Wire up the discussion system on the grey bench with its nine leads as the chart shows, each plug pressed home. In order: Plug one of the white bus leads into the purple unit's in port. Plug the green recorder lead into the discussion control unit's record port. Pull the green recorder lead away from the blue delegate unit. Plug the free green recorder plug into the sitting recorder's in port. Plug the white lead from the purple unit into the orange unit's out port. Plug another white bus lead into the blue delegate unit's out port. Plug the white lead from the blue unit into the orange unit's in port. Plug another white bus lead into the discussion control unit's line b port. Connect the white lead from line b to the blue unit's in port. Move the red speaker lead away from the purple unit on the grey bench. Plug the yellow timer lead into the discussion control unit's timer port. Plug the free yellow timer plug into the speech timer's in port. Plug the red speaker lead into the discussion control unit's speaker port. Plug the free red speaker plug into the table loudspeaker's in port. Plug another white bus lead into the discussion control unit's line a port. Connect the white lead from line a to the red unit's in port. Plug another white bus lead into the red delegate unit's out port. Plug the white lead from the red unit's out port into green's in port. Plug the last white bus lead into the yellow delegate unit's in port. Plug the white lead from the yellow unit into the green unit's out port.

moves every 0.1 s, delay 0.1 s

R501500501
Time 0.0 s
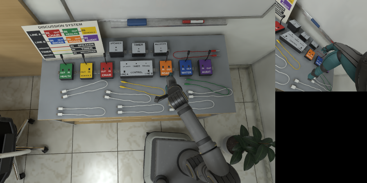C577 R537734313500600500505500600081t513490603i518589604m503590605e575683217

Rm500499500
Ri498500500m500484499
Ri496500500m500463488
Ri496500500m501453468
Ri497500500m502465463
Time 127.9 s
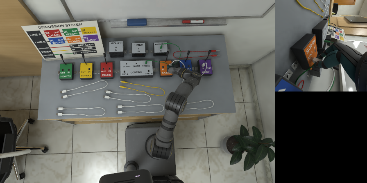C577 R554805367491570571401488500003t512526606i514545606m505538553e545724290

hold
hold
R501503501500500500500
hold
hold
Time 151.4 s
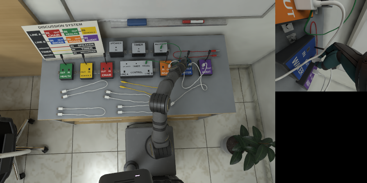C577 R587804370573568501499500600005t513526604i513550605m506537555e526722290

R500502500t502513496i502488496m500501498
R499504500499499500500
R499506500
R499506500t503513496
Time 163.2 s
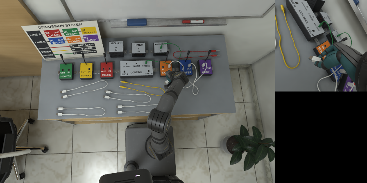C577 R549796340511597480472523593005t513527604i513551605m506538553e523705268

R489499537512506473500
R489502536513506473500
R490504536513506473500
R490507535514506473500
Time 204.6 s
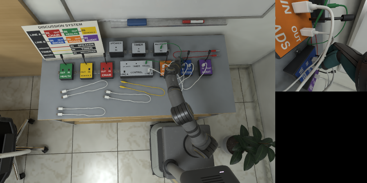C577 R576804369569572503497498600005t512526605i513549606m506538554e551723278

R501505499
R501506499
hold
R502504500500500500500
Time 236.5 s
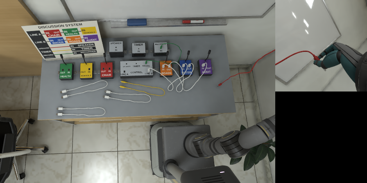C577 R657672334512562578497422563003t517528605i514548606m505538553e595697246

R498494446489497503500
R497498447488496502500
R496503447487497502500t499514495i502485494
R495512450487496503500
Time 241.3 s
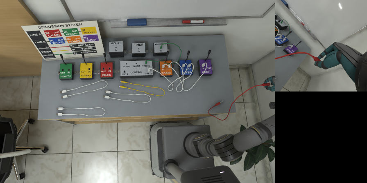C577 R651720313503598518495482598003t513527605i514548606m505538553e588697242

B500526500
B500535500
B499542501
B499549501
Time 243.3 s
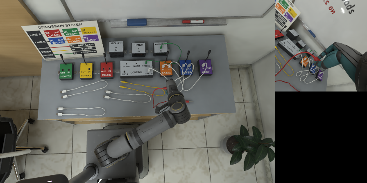C577 R533720307503598518495482598003t514527605i514548606m505538553e473697236

B500527500
B500518500
B500510500
hold
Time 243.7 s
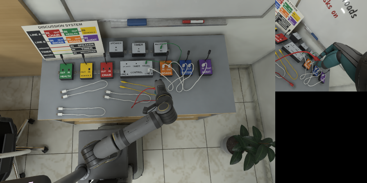C577 R522720307503598518495482598003t514527605i514548606m505538553e461697235

hold
hold
hold
hold
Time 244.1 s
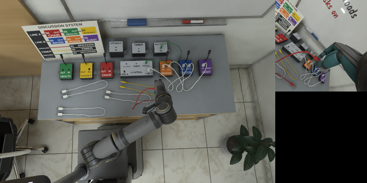C577 R522720307502598518495482598003t514527605i514548606m505538553e460697235

hold
hold
hold
hold
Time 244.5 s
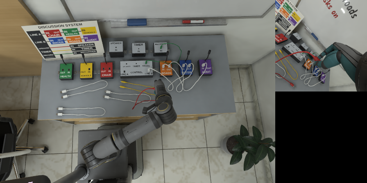C577 R522720307502598518495482598003t514527605i514548606m505538553e460697235

hold
hold
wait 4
R502506499
R504514497
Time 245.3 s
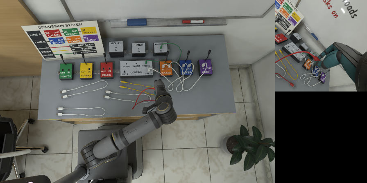C577 R522720307502598518495482598003t514527605i514548606m505538553e460697235

R507524495499499499500
R510532494
R515541493498499498500
R518548492498499498500t500514495
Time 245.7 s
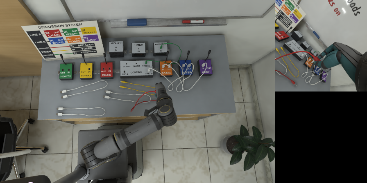C577 R525728305503598517494483598003t514527605i514548606m505538553e460697235

R522551492498499498500
R523551493498499498500
R525551495498499498500
R526551495497498498500
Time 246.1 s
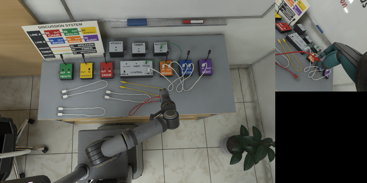C577 R532746302505599515492485599003t513527605i514548606m505538553e464697236

R527551496
R527550497498499498500
R528550497498499498500
R528550498498499498500
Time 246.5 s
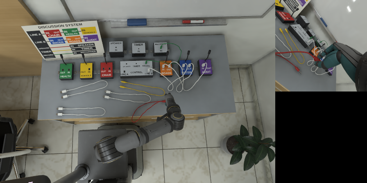C577 R542764300507599513490488599003t513527605i514548606m505538553e474698240

R529549499498498498500
R529549500498499498500
R529549500498499498500e539519508
R529549500498499498500
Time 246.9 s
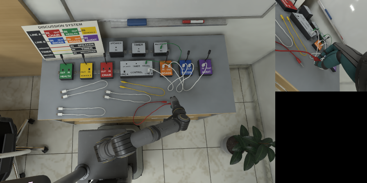C577 R552781300508599511488490599003t513527605i514548606m505538553e487703244

R530549500498499498500
R530549501498499498500
R529549502498499498500
R528548503498499497500
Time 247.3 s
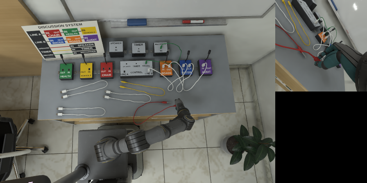C577 R563799300510599508486493599003t513527605i514548606m505538553e501712247

R524542503
R519535502
R514526502500500499500
R509520501
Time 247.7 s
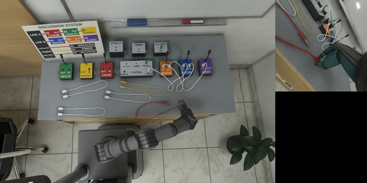C577 R571813300511599507485495599003t513527605i514548606m505538553e511723250

R506513501
R503508501
hold
hold
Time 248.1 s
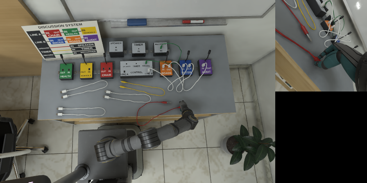C577 R573818301512599507485495599003t513527605i514548606m505538553e514728250

hold
R503496505500499501500
R507493510500498503500
R512493518501496505500
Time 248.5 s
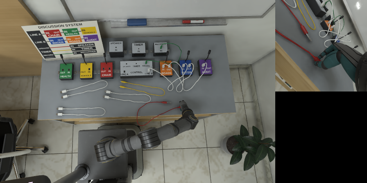C577 R574817301511599507485495599003t513527605i514548606m505538553e514728250

R514496522501495506500
R513501522501495506500
R511505517501496505500
R506506511
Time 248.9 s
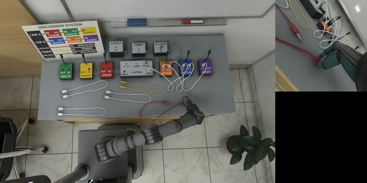C577 R578816308503600508479493598003t513527605i514548606m505538553e518737254

R504505507
hold
hold
R500501501
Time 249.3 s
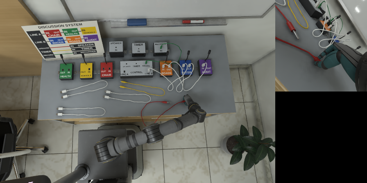C577 R579818311502600509478492597003t513527605i514548606m505538553e520743256

Rt503514496
hold
Rt502511497i501489496
Rt500504499i500496499
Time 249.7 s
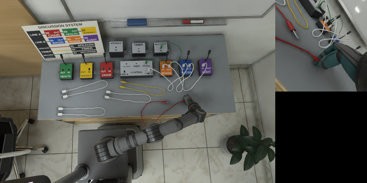C577 R579818311502600509478492597004t514527605i514548606m505538553e520743256

Rt499500500i500501500
Rt500499500i501501500
Rt500498500i501501500
Rt500497500i500501500
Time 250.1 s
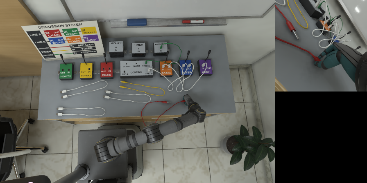C577 R579818311502600509478492597006t513526605i514550606m505538553e520743256

Rt500493500i499506499m500500501
Rt500492500i499508499m500500502
Rt499491500i499506499m500498504
Ri499502500m500500505
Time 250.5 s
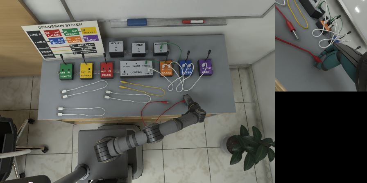C577 R579818311502600509478492597012t513522604i513556605m505538555e520743256

Rt499494500m500500505
R500500499m500500505
R500498499i500499500m500499503
R498489500m500500502
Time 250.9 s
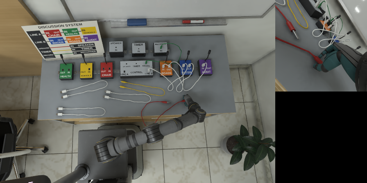C577 R579818311502600509478492597017t513518604i513557606m505537561e520743256

R494478501501500501500t500499501
R481466503503502504500t500504501
R467461505506504508500t500506500
R453464508508506511500
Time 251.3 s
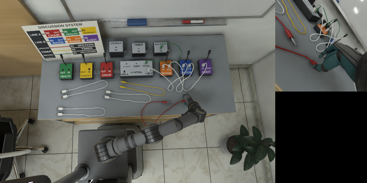C577 R576810311499599511480489597017t512518605i513557606m506537562e518738255

R445471510509507513500
R439481512508508514500
R437487513506509515500
R436493513504509515500
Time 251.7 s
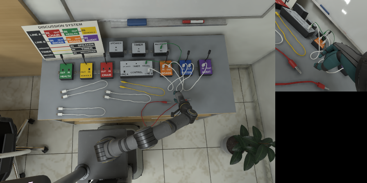C577 R557801315487597522491477597013t512521604i513557606m506537562e510722251

R436496514503510516500
R436500514502510516500
R436501514500511516500
R437504514498511515500
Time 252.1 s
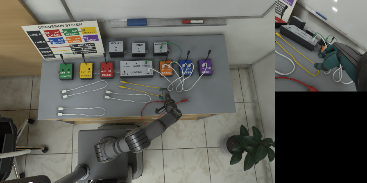C577 R534799319472592528508474596013t512521604i513557606m506537562e501712248

R437505514497512515500
R437507514496512515500
R437507514494513515500
R437509515492513514500
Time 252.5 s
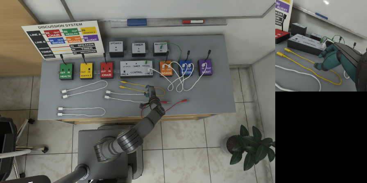C577 R511801324460587529526480594013t512521604i513557606m506537562e493707249

R438510514491513513500
R446511512492511511500
R458510509493508509500
R473508506495505506500
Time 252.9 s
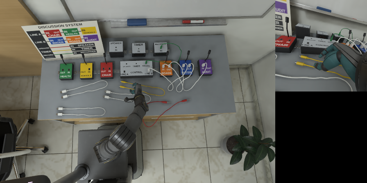C577 R490804328452583527542495591013t512521604i513557606m506537562e486704251

R484506504497503504500
R492503502
hold
hold
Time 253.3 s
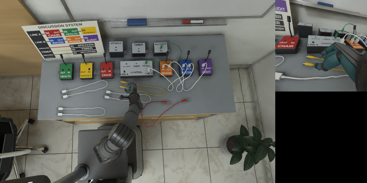C577 R485806329449582526546500589013t512521604i513557606m506537562e484704253

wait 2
Rt500497501i499505501
Rt500487502i499515502
Rt500476501i500525500
Rt501473498i501525497
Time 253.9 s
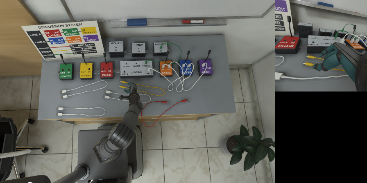C577 R485806329449582526545500589026t512514606i512567607m506537562e484704253

Rt501480497i501517497
hold
hold
hold
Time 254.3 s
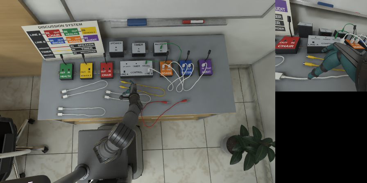C577 R485806329449582526545500589059t513490604i513588604m506537562e484704253

R501493500t500502501i500493501
R501487500t500508501i500487495
R503493499t500511497i500484488
R503505499t500511493i500488487
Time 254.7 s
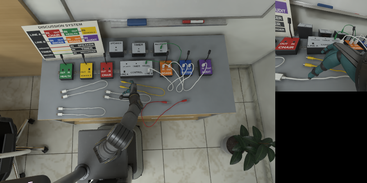C577 R485804329449582526546500589051t513493604i513577602m506537562e483703252

R502517500499501500500t500508494i500491492
R499521502t501503494i501490497
R497518502t500499490i501489500
R498513502t499501488i501495500
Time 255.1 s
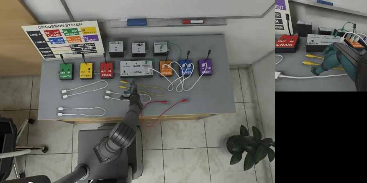C577 R485809329449582526546501589031t514507601i514563591m506537562e485705254

Rt500508492i501496500
Rt500510495i500498500
Rt501510497
Rt501505499
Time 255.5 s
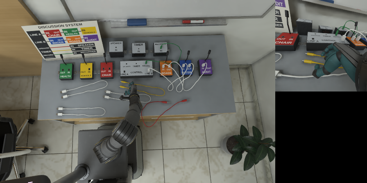C577 R485811330449582526546500589021t513514591i514557592m506537562e487706256

hold
Rt500502500
Rt500504500
R497502502t500501500i500499500
R491505504t500502499i501496499m500500499
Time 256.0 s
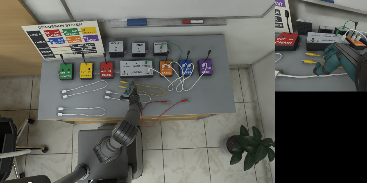C577 R485811330449582526546500589015t514519591i514557592m506537562e487706256

R486511506501499500500t500501500i500500499m500500501
R483518506t500502500i500501500m500500501
R486522506
R491522504e510514516
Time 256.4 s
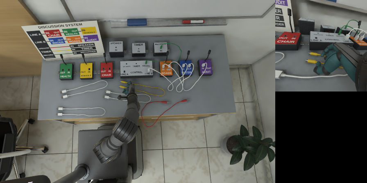C577 R481814331449582526546500589013t514521590i515556591m506537562e488708259

R496517502
R499511500
R499506497
R498503491
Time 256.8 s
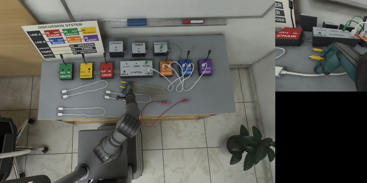C577 R478821332449582526545500589012t514522590i514557591m506537563e491713264

R498501489
R498500491
R500497497
R500492499
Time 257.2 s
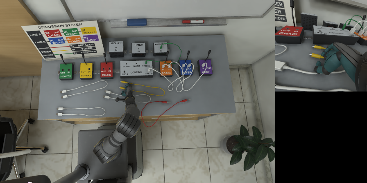C577 R478822329449582527546500589012t514522590i514557591m506537563e491712264

R504483501500498500500
R509474501500495500500
R514472501500493500500
R517476500500493500500
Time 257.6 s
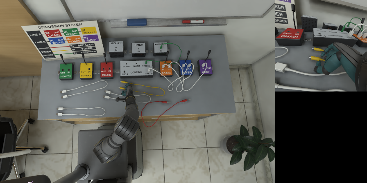C577 R479817329448582525544499590012t514522590i514557591m506537563e489709260

R515486500500495500500
R511494501500497500500
R505500501500498500500
R502501501
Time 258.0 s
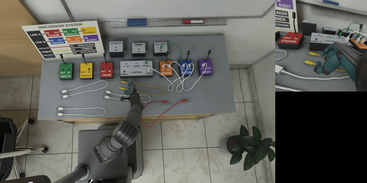C577 R484811329447582522537499593012t514522590i514557591m506537563e488707255

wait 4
R500500500
hold
hold
R496505501499497500500e507504502
R492512503499494500500
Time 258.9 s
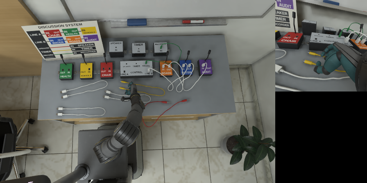C577 R484811329447582522537499593012t514522590i514557591m506537563e489707255

R487520505499490500500
R484523507500488500500
R485522506500491500500
R488518504500495500500
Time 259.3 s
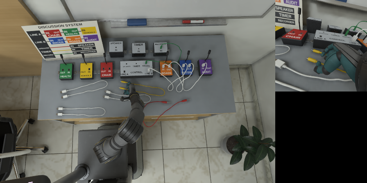C577 R481816330445582515527500596012t514522590i514557591m506537563e494711259

R493512502
R496508502
hold
hold
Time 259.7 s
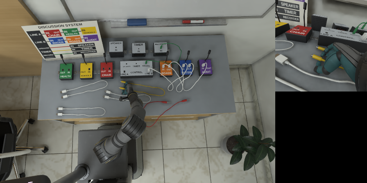C577 R477822331444582513523500597012t514522590i514557591m506537563e497715263

hold
Rt500502500i500498500
Rt500504500i500496500
Ri500496500
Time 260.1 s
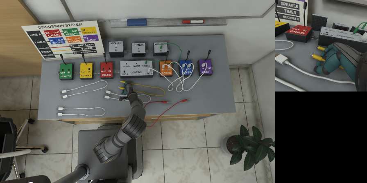C577 R477822331444582513523500597012t515522590i515556591m506537563e497715263

Rt500504500i501496500
Ri501496500
Ri500496500
Rt499502501i500496501
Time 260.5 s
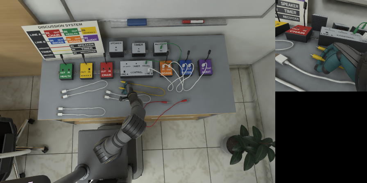C577 R477822331444582513523500597005t515526590i515551591m506537563e497716263

Rt499502500i499501500
Rt500501499i501497499m500500499
Rt501508495i502491495m500500497
R500501500t501514493i503485492
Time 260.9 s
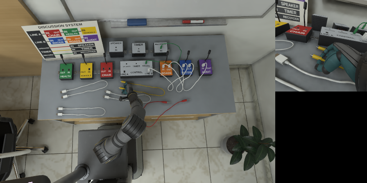C577 R477822331444582513523500597003t515528590i515550591m506537563e497716263

Rt501514493m500500497
Rt500509496i501491496m500500497
Rt501510496i502491495
Rt501511495i502489494m500500497
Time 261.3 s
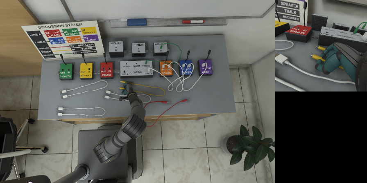C577 R477822331444582513523500597001t515529590i516547591m506537559e497716263

Rt501513493i502488492
Rt502515492i501486491m500500497
Ri501485490
Rm500500498
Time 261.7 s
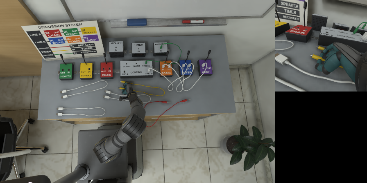C577 R477822331444582513523500597001t515529590i516547591m506537555e497716263

Ri503486491m500501498
R500499501
R501490502
R503479505500500498500
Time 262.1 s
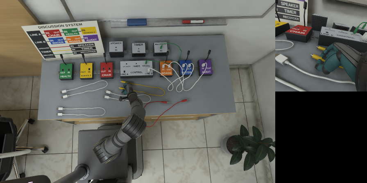C577 R477822331444582513523500597001t515529590i516547591m506538553e497716263

R506469510500499489500t501511494i502490494
R508466516500497479500t500507497i501494497m500500499
R510466522499497472500t500506497
R512469526498497469500
